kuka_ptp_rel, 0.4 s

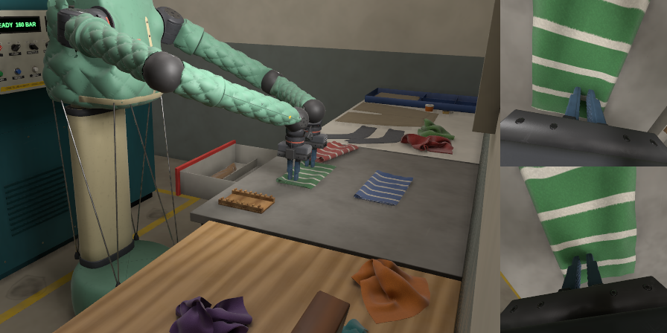R joints 81 19 -107 81 84 -69 -30, 835 15 815, 0 0 -100, 100 6 0, 12. L joints 56 36 -69 89 63 -89 -39, 826 185 815, 0 0 -100, -100 -6 0, 13. Torso joints 754. Base. Camera 1506 -1450 1393, -48 82 -32, 86 51 2

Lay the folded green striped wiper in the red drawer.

R: PTP_REL {A1 -0.08, A2 1.47, A3 -0.21, A4 4.75, A5 -1.74, A6 -0.12, A7 3.61}
L: PTP_REL {A1 -1.40, A2 1.99, A3 0.09, A4 4.68, A5 -0.37, A6 -0.48, A7 2.49}
L: GRIP(9.9)
